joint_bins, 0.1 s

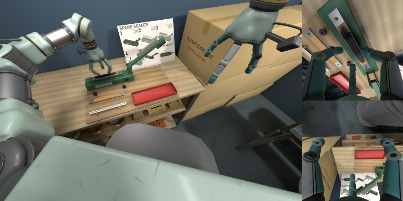R joints 113 36 -80 106 -116 136 114, 423 -160 329, 0 0 -100, 0 100 0, 142, tips 0 -82 147, 71 41 147, -71 41 147. L joints 91 56 -88 81 -127 113 18, 537 419 123, 0 0 -100, 85 52 0, 55, tips 0 35 147, 30 -18 146, -31 -18 146. Torso joints 361. Base. Camera 96 16 544, 55 12 -83, 21 -98 0

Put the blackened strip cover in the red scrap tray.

128 128 128 128 128 128 128 255 128 128 128 128 128 128 128 128 128 124 128 129 128 128 124 130 98 128 128 128 128 128 128 128 128 128 128 128 128 128
